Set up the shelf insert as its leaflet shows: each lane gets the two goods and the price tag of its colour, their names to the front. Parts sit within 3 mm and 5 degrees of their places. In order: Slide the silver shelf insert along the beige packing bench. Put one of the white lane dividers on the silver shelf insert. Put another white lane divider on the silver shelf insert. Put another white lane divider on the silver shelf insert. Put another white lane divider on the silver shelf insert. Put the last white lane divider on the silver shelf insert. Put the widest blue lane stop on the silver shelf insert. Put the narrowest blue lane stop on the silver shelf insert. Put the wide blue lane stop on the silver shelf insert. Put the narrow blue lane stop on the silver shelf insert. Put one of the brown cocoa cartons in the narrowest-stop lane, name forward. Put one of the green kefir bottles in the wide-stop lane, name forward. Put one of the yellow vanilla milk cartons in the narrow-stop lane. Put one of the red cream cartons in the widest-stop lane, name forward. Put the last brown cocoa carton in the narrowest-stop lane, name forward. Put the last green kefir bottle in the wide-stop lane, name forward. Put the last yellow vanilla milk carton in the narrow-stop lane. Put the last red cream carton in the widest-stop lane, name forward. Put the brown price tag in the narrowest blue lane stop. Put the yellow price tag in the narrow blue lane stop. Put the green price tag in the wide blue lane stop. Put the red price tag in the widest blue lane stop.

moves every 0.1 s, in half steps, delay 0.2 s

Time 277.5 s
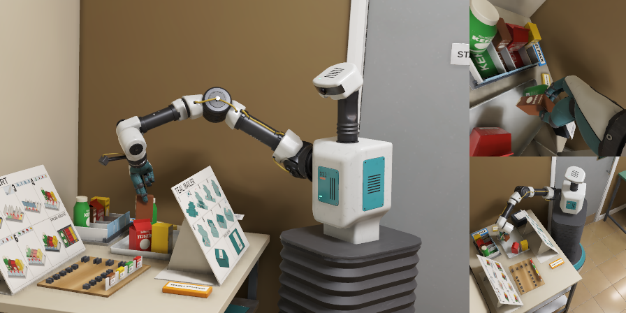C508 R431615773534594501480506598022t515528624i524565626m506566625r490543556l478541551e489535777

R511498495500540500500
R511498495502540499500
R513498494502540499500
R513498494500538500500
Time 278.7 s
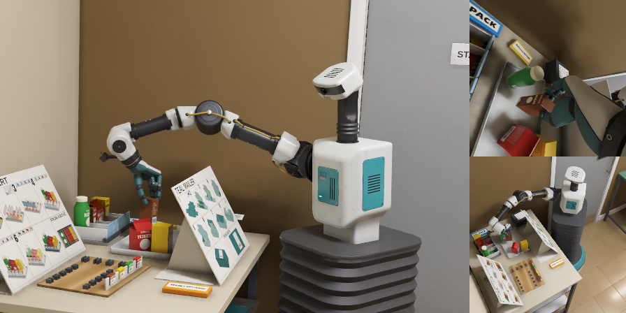C508 R436617769522594475563505578022t515528624i524565626m506566625r490543556l478541551e484546779

R506498501498540501500
R506498501498538501500
R504496502498538501500
R501492502498540501500
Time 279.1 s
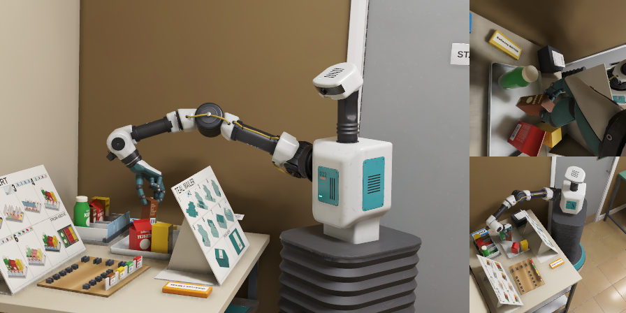C508 R437618769513594469585506553022t515528624i524565626m506566625r490543556l478541551e484549785

R498490504499540498500
R496490505499540498500
R496490505499540498500
R493488504499540498500
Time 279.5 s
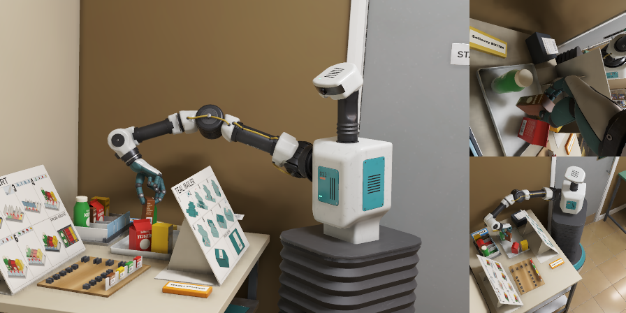C508 R436617770505594466595506530022t515528624i524565626m506566625r490543556l478541551e485551788

R492488505499538498500
R490488504498538501500
R489486505498540501500
R489484505500540500500
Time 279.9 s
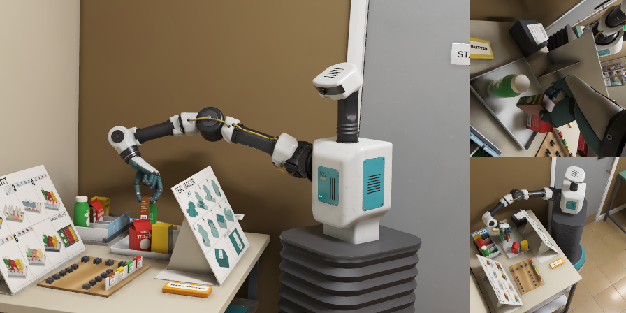C508 R432615771494594465600505497022t515528624i524565626m506566625r490543556l478541551e486553793

R486484504500540500500
R484486505498540501500
R483486506498540501500
R482486505500540500500
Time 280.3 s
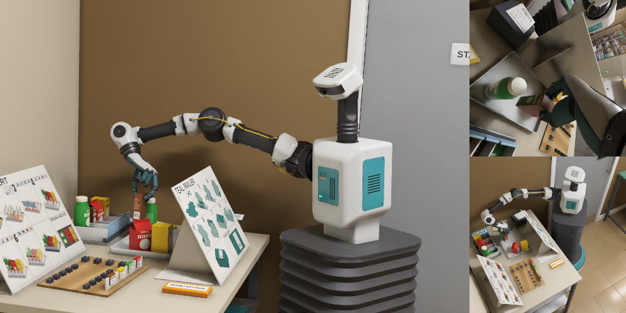C508 R428613772486594468596505472022t515528624i524565626m506566625r490543556l478541551e487554796

R481484503500538500500
R479484504500538500500
R478484507501540502500
R477484505501540502500t501517495
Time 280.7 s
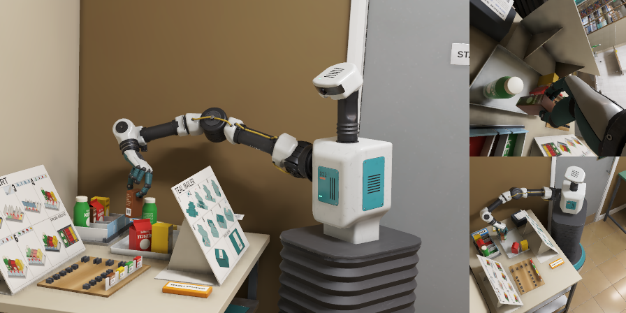C508 R423611773478594473584504446022t515528624i524565626m506566625r490543556l478541551e488554800

R477486505501540502500
R475486506501540502500
R474486504504540502500
R473488503504538502500
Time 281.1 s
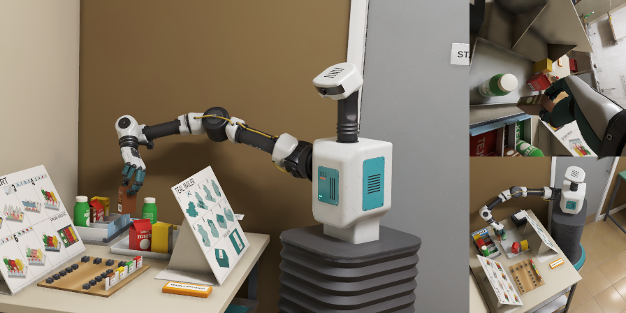C508 R417609775470594481564505424022t514528624i524565626m506566625r490543556l478541551e490554803

R481490503504532502500
R492492503
hold
R504496500500500500500
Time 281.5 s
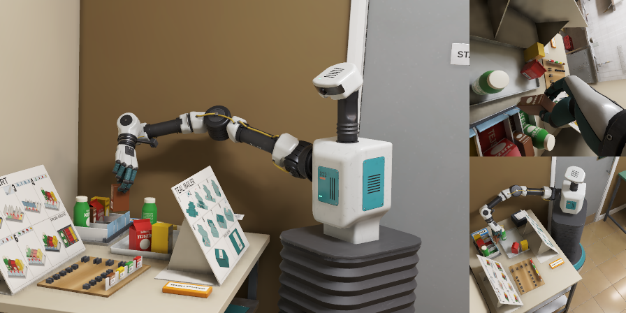C508 R411608776466594492543508410022t514528624i524565626m506566625r490543556l478541551e491553805

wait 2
R506494498
R504494500501502502500
R494494502501514502500
R481494503504530502500
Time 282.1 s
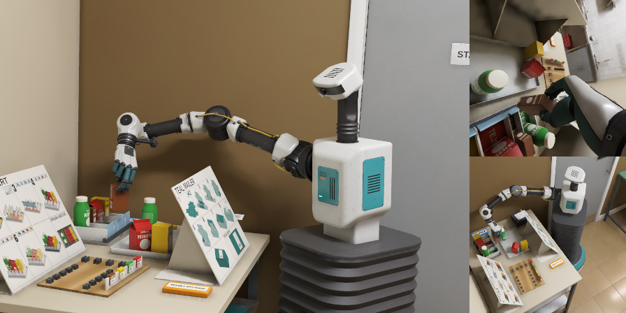C508 R411608776466594492543508410022t514528624i524565626m506566625r490543556l478541551e491553805

R474494504507538503500
R473496503508540502500
R473500503508540502500
R476506503509538504500
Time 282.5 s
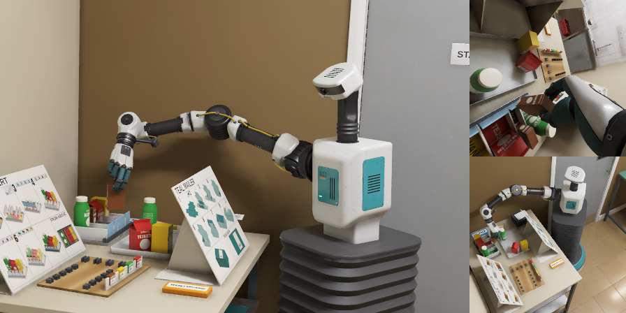C508 R406608778464593501526511404022t514528624i524565626m506566625r490543556l478541551e492552805

R481510503509536504500
R482516502511534502500
R487518501508528502500
R491518501507522500500
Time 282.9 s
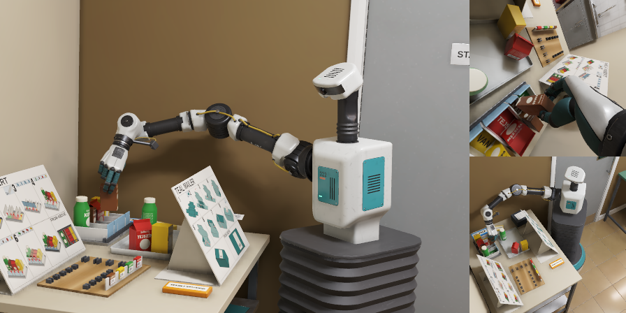C508 R400610779466592519495518402022t514528624i524565626m506566625r490543556l478541551e491550803

R497510499504512502500
R502500499501504502500
hold
hold
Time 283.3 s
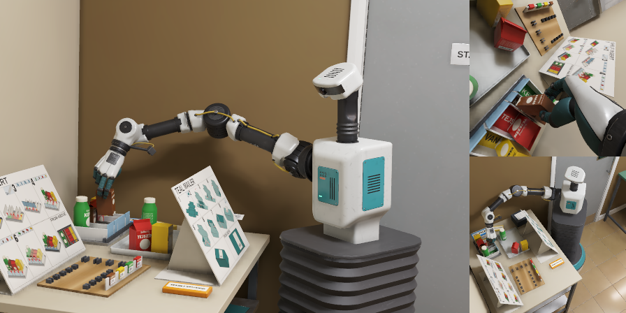C508 R397614780469591527483522404022t514528624i524565626m506566625r490543556l478541551e491551802

hold
hold
R506496498
R507496500
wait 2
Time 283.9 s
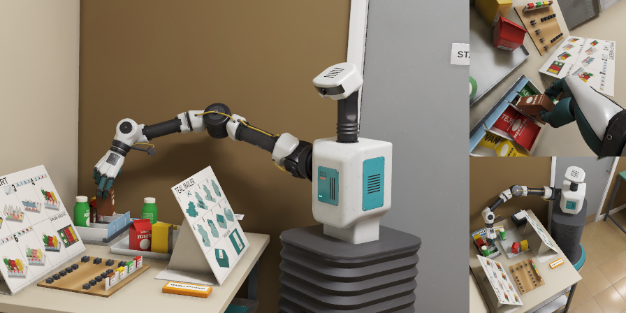C508 R397614780468591527482522404022t514528624i524565626m506566625r490543556l478541551e491551802

R506494498
hold
R502500499500502500500
R496512500500504500500
R493522500499506503500
R497524499
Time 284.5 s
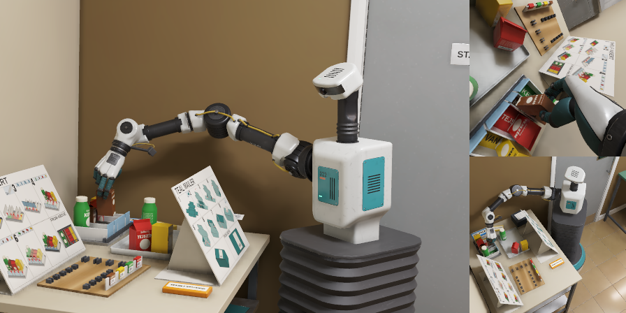C508 R397614780469591527482522404022t514528624i524565626m506566625r490543556l478541551e491551802

R503520498
R505514497
R505510497
R506504498498500501500
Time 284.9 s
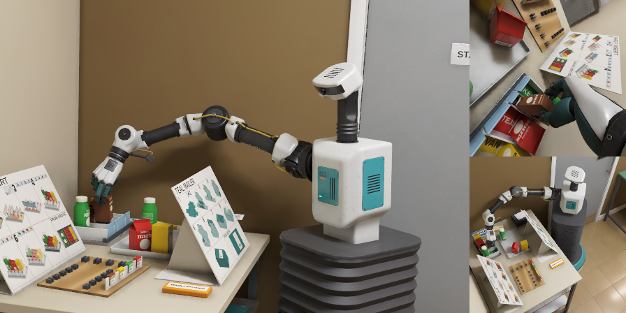C508 R396620780468591527479521405022t514528624i524565626m506566625r490543556l478541551e490553801

R506500501496500500500
R507498503496500500500
R506502506494500502500
R505508508489500502500
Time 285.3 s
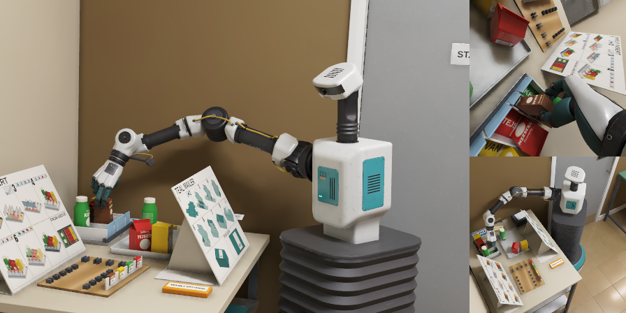C508 R396622779468591526479520404022t514528624i524565626m506566625r490543556l478541551e489554802

R505514511485500502500
R506516513486500504500
R508516512488500503500
R506512510488500503500
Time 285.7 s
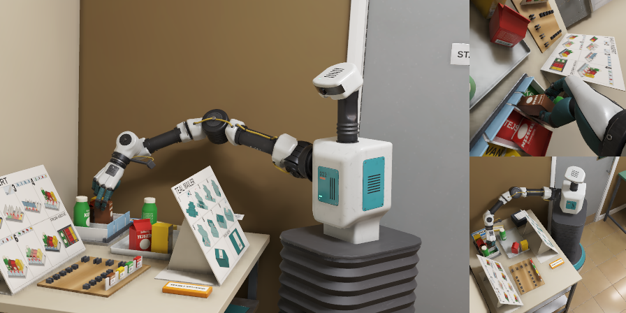C508 R396625781467593519479513403022t514528624i524565626m506566625r490543556l478541551e490556804

R506510510488500503500
R505510508488500503500
R507508507492500503500
R505504504496500500500
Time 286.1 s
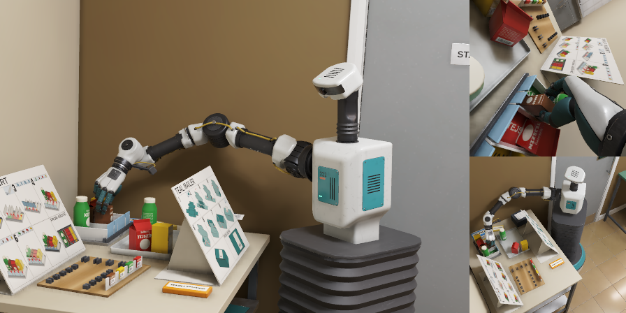C508 R396629783465593510479503402022t514528624i524565626m506566625r490543556l478541551e491560808

R504500500
hold
R506498498
R506500498
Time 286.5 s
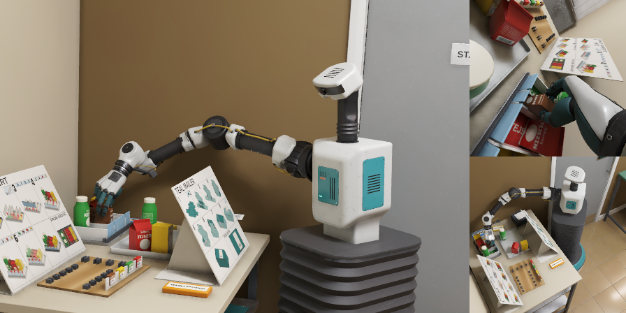C508 R396631784465593506479499402022t514528624i524565626m506566625r490543556l478541551e491562808

hold
hold
R504500500t502514497i499492498m500494498
Rt501505499i499497499m500498499
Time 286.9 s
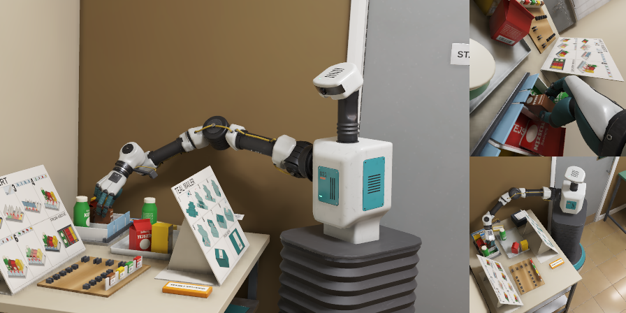C508 R396631784465593506479499402022t514527624i524565625m506565625r490543556l478541551e491562808

Rt500499500i500501500m500501500
Rt500497500i500503500m500503500
Rt500496500i500505500m500505500
Rt501486500i500516500m500515500r500499502l501498502
Rt501489500i500513500m500511500r500498506l500498505
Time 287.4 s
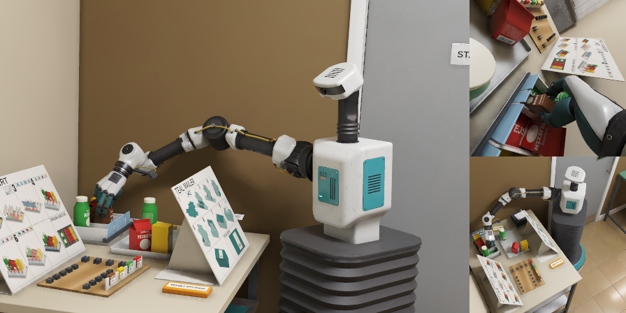C508 R396632784465593506479499402027t514525625i524567626m506568625r490543556l478541551e491562808

Ri500508500r500498504l500499504
Ri500501500m500501500r500497504l500501504
Rt501500500r500498504l501500504
R506492498l501499504
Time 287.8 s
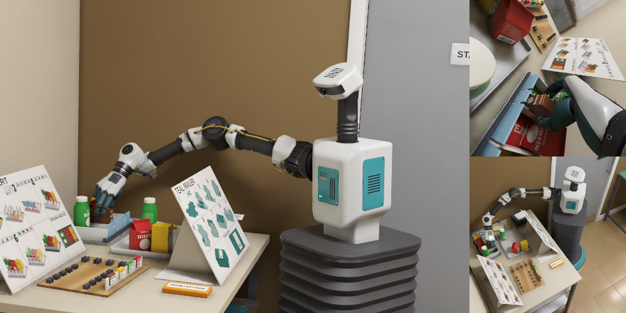C508 R396632784465593506479499402051t514514625i524580626m506580625r490541560l478540555e491562808

R512472500499494498500
R519450497500488496500r500500502
R534438497500478493500r500501501
R547438496502472489500r500501501
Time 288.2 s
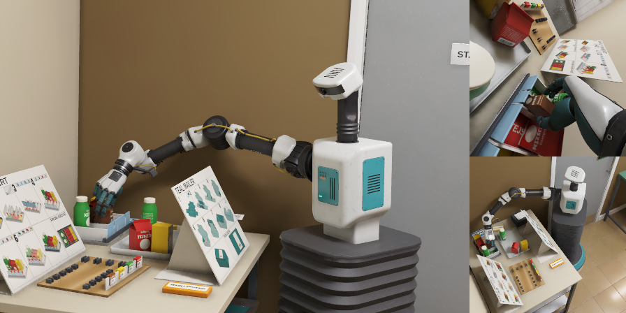C508 R397629784466594505482499402051t515514625i524580626m507580625r490539564l479539559e491562808

R555448501503468486500r500501501
R558458506505466485500
R559468507505466485500
R559472507504466483500
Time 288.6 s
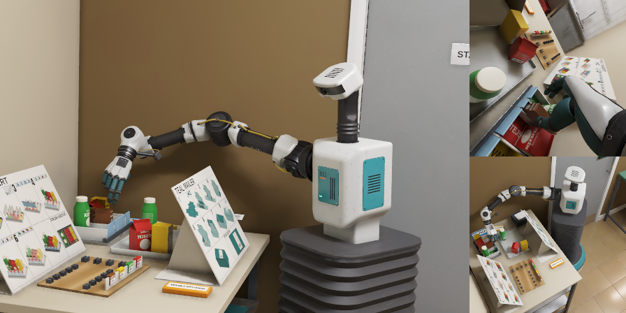C508 R406618784472596501502501400051t515514625i524580626m507580625r490540566l479539559e493558810

R560476509504466483500
R559478510505466485500
R559478510505466485500
R558480508504466483500
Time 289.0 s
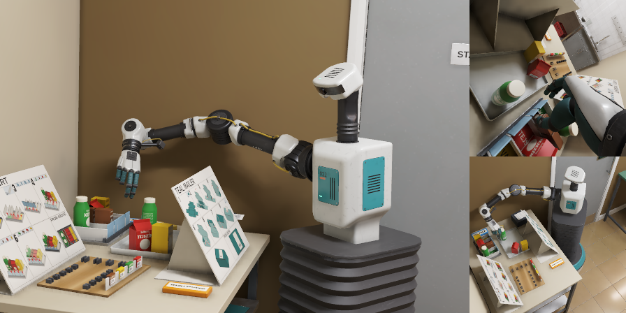C508 R418613786483598498526503404051t515514625i524580626m507580625r490540566l479539559e494557810

R555484508504466483500
R550490508505468485500
R542498506506474487500
R534504505505478490500
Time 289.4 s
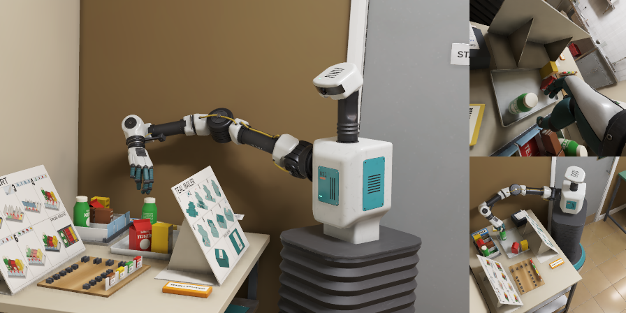C508 R429610788494600498549502413051t515514625i524580626m507580625r490540566l479539559e494555809

R523504502503486493500
hold
R504498500
hold
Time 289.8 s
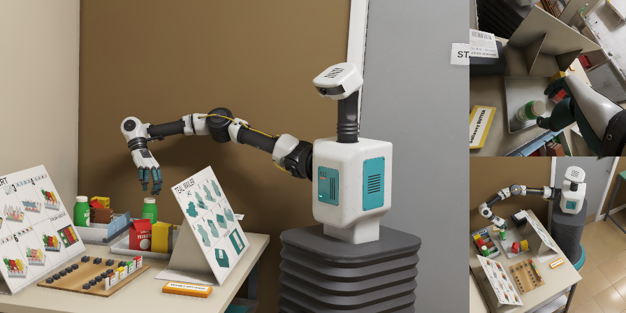C508 R434611789500600501560501420051t515514625i524580626m506580625r490540566l479539559e493555808

hold
R505516497
R506536498498500501500
R506540498
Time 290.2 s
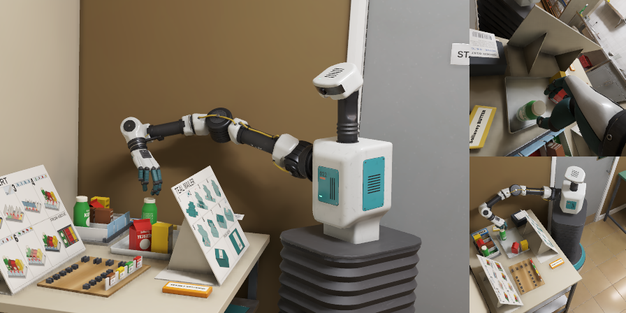C508 R434612789500600501560501420051t515514625i524580626m506580625r490540566l479539559e493555808

R504530500
R504514500
hold
hold
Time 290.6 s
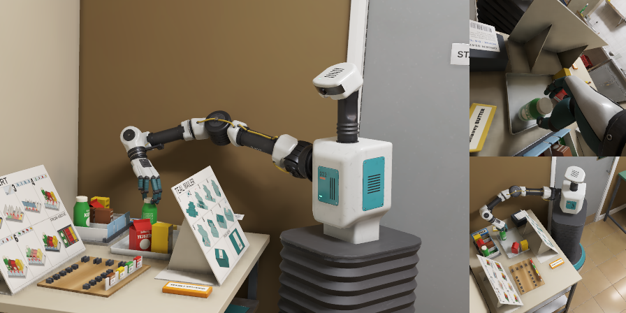C508 R434620789500600500560500420051t515514625i524580626m506580625r490540566l479539559e492557809

Rt500505500i500495500m500495500
hold
Rt500505500i500494500m500495500
Rt500504500i500494500m500495501
Rt500504500i500494500
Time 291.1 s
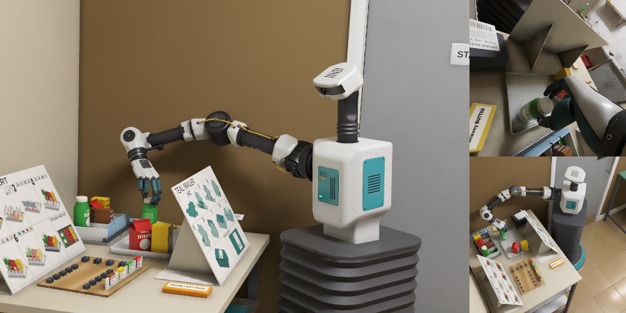C508 R434620789500600500560500420043t515518625i524576626m506575625r490540566l479539559e492558809

Rt500504500i500494500m500495500
Rt500505500i500494500m500494500
Rt499500500i500499500m500494500
Rt500506499i499496499m500498499
